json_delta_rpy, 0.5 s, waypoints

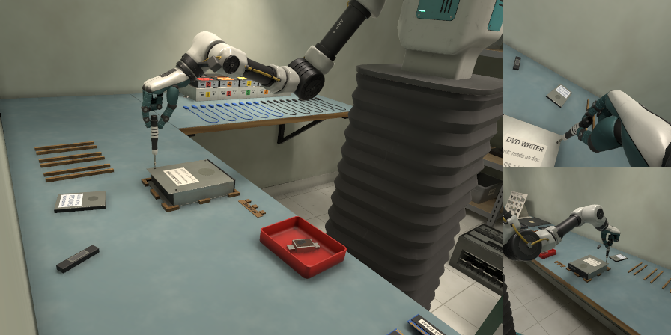R 549 -398 958, 17 -1 -98, 94 -30 17, 2, tips 19 38 124, 18 64 126, 6 45 63, -10 43 56, -21 38 54. Base. Camera 968 363 1226, -65 -65 -40, -73 67 9

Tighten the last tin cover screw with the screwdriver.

{"arm": {"position": {"x": -2.4, "y": 3.0, "z": -7.4}, "rotation": {"roll": 0.0, "pitch": 0.5, "yaw": -17.5}, "grip": 0.00, "thumb": {"thumb_x": 2.9, "thumb_y": 20.6, "thumb_z": -8.6}, "index": {"index_x": 1.6, "index_y": -24.3, "index_z": -9.4}, "middle": {"middle_x": 0.0, "middle_y": -0.8, "middle_z": 0.8}, "ring": {"ring_x": -0.2, "ring_y": 0.1, "ring_z": -0.4}, "little": {"little_x": 0.9, "little_y": 0.3, "little_z": 0.1}}}
